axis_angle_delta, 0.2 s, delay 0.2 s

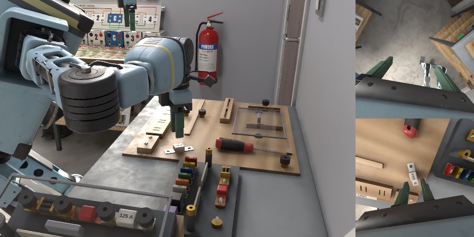R 390 -366 873, 1 -1 -100, -4 -100 1, 29. L 418 369 1046, 0 0 -100, 0 -100 0, 110. Base. Camera 128 -1147 1255, 29 87 -39, 95 -32 0

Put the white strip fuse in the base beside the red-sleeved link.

right position: 0.0 0.2 -0.1; rotation: 0.84 -0.15 -0.52 0.7; gripper: 4.4
left position: 0.0 0.0 0.0
